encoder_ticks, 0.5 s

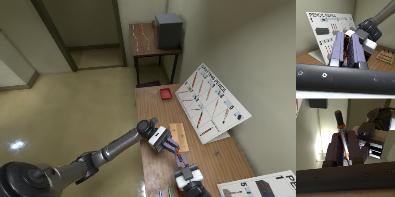R joints 30 32 -70 123 0 -33 25, 408 43 176, 55 80 -25, -83 49 -26, 12. L joints 5 18 -15 107 125 -66 -86, 405 80 236, 0 -93 36, -100 -4 -8, 11. Torso joints 387. Base. Camera 216 51 751, 46 43 -78, 68 -74 0
2394,2409,1255,3445,2053,1674,2331,12,2102,2247,1880,3269,3469,1296,1073,11,387,0,0,2048

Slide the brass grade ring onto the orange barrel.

2393,2409,1256,3444,2053,1675,2332,0,2100,2240,1877,3251,3467,1287,1057,0,387,0,0,2048
